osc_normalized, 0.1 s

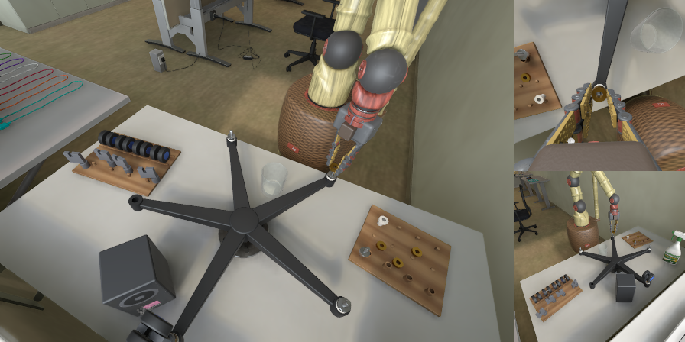R 358 239 186, -1 0 -100, -6 -100 0, 25. Base. Camera 851 361 679, -48 -41 -78, -70 71 6

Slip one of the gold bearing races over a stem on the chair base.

[-0.003, -0.004, -0.006, 0.000, 0.000, 0.000, 1.00, 0.000, 0.000, 0.000]
